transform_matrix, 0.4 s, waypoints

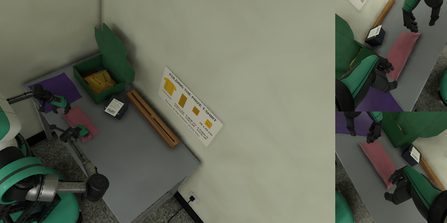R 372 9 66, -6 -3 -100, 88 46 -7, 34, tips 15 22 124, 21 71 126, 4 71 125, -13 72 122, -28 74 109. L 379 212 70, -6 5 -100, -87 49 8, 34, tips 15 -23 124, 21 -71 125, 4 -71 125, -13 -72 122, -27 -74 109. Base. Camera 78 -694 1534, 48 30 -82, 74 -64 19
right matrix: -0.466 0.883 -0.057 0.372 0.885 0.465 -0.033 0.009 -0.003 -0.066 -0.998 0.066; gripper: 0.034; thumb: 0.015 0.022 0.124; index: 0.021 0.071 0.126; middle: 0.004 0.071 0.125; ring: -0.013 0.072 0.122; little: -0.028 0.074 0.109
left matrix: -0.491 -0.869 -0.060 0.379 -0.871 0.488 0.049 0.212 -0.013 0.077 -0.997 0.070; gripper: 0.034; thumb: 0.015 -0.023 0.124; index: 0.021 -0.071 0.125; middle: 0.004 -0.071 0.125; ring: -0.013 -0.072 0.122; little: -0.027 -0.074 0.109
base: 0.000 0.000 0.000

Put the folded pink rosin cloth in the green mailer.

right matrix: -0.696 0.717 -0.028 0.377 0.718 0.696 -0.027 0.017 0.000 -0.039 -0.999 0.082; gripper: 0.038; thumb: 0.015 0.021 0.124; index: 0.021 0.073 0.125; middle: 0.004 0.072 0.125; ring: -0.013 0.074 0.122; little: -0.028 0.076 0.109
left matrix: -0.714 -0.699 -0.034 0.422 -0.700 0.713 0.047 0.209 -0.008 0.057 -0.998 0.088; gripper: 0.037; thumb: 0.015 -0.021 0.124; index: 0.021 -0.072 0.125; middle: 0.004 -0.073 0.125; ring: -0.013 -0.075 0.122; little: -0.027 -0.076 0.109
